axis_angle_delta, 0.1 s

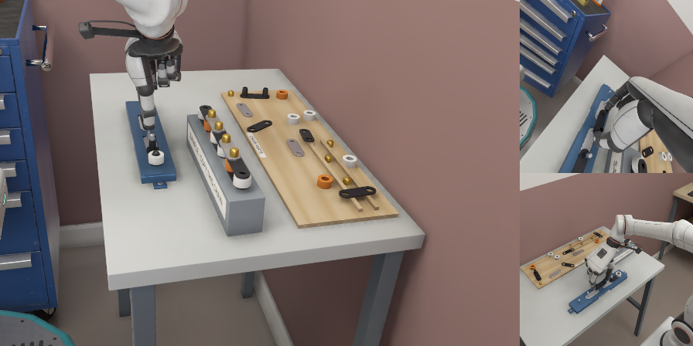R 478 97 922, 6 -1 -100, 2 100 -1, 38, tips 22 26 177, 21 107 178, 9 64 89, -15 61 79, -31 59 72. Base. Camera 373 -928 1392, 28 81 -51, 96 -28 8

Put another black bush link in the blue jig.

position: 0.0 0.0 -0.6; rotation: -0.55 -0.79 -0.26 0.1; gripper: 2.3; thumb: 0.1 1.0 -0.1; index: 0.1 -1.1 -0.1; middle: 0.0 0.0 0.0; ring: 0.0 0.0 0.0; little: 0.1 0.0 0.0
base: 0.0 0.0 0.0
